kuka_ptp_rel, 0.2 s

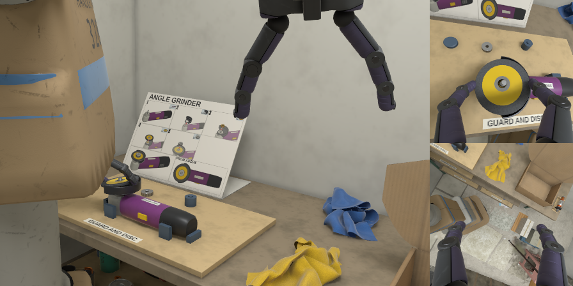R joints 114 42 -74 143 -84 17 -135, 306 -178 1235, 27 24 -93, 87 -48 13, 126, tips 0 -74 146, 0 74 147. L joints -41 15 45 104 -38 -25 147, 201 563 891, 59 22 -77, 58 -79 21, 92, tips 0 56 146, 0 -53 147. Torso joints 666. Base. Camera 53 -583 1316, 33 91 -27, 94 -33 4

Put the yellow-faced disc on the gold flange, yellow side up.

R: PTP_REL {A1 -0.03, A2 0.00, A3 -0.03, A4 -0.09, A5 -0.01, A6 -0.03, A7 -0.10}
L: PTP_REL {A1 -0.17, A2 0.08, A3 0.17, A4 0.32, A5 -0.24, A6 -0.10, A7 0.35}
L: GRIP(77.8)
L: SET_thumb({thumb_x 0.0, thumb_y 5.3, thumb_z 0.2})
L: SET_index({index_x 0.0, index_y -7.6, index_z 0.1})
